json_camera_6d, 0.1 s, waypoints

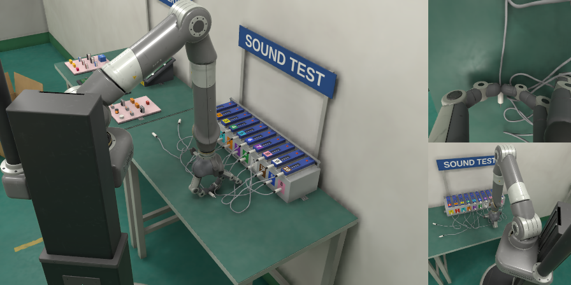R -23 186 1685, 2 81 58, 84 -33 43, 0, tips 0 -10 158, 30 120 161, 0 13 160, -30 124 158. Base. Camera 1912, 1 -82 -57
{"arm": {"position": [-0.023, 0.186, 1.685], "rotation": [-0.542, -0.484, 0.687, 0.840, -0.329, 0.431], "gripper": 0.000, "thumb": [0.000, -0.010, 0.158], "index": [0.030, 0.120, 0.161], "middle": [0.000, 0.013, 0.160], "ring": [-0.030, 0.124, 0.158]}, "base": [0.000, 0.000, 0.000]}

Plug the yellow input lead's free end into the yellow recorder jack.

{"arm": {"position": [-0.023, 0.186, 1.686], "rotation": [-0.543, -0.484, 0.687, 0.840, -0.330, 0.432], "gripper": 0.001, "thumb": [0.000, -0.008, 0.157], "index": [0.030, 0.117, 0.164], "middle": [0.000, 0.008, 0.158], "ring": [-0.030, 0.118, 0.163]}, "base": [0.000, 0.000, -0.001]}
